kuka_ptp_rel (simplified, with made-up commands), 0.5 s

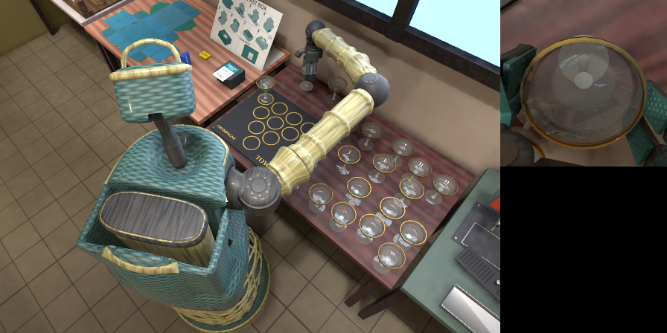R joints 101 39 68 75 103 78 -71, 907 -302 141, 0 1 -100, 98 22 0, 90. Torso joints 568. Base. Camera -377 -320 1279, 51 14 -85, 21 -98 -3

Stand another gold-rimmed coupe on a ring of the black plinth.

PTP_REL {A1 3.60, A2 3.16, A3 -0.53, A4 16.85, A5 -1.57, A6 -0.76, A7 25.58}
GRIP(80.9)
